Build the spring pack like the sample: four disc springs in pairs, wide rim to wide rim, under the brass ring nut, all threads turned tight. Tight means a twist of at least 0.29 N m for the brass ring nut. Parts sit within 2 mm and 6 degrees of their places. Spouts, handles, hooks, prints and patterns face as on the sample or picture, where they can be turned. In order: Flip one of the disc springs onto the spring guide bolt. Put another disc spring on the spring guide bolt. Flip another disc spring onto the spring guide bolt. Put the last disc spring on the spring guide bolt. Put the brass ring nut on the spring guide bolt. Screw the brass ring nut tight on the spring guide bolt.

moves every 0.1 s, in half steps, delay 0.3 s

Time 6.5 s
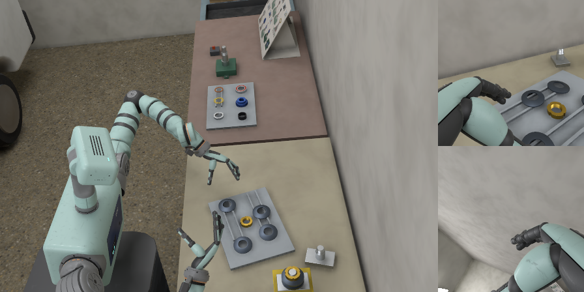C541 R454747460467433566592493538081t513490603i518589604m503590605e408839406 L464813561507582443401501488081t513510603i518411604m503410605e385776637

hold
hold
Re499496493
Re490480466
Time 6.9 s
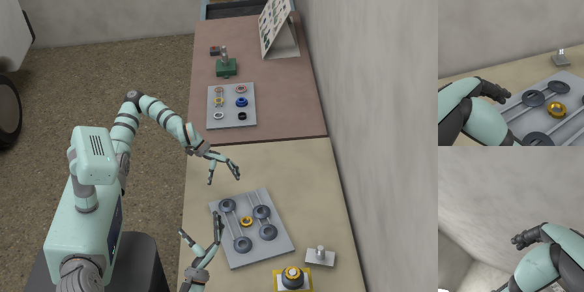C541 R455747460468432566592494539081t513490603i518589604m503590605e408839406 L464814562507582443401501488081t513510603i518411604m503410605e385776637

Re482466445
Re481460442
Re484460450
Re487462458
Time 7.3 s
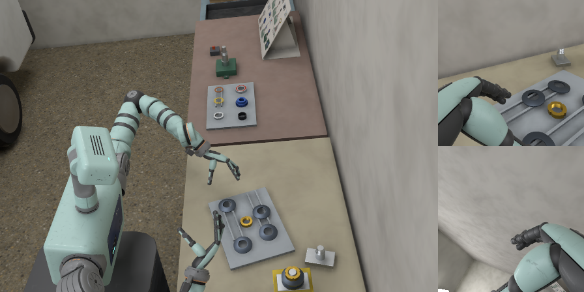C541 R455747460468432566592494539081t513490603i518589604m503590605e407837403 L464814562507582443401501488081t513510603i518411604m503410605e385776637

Re488464465
Re490468471
Re493470474
hold
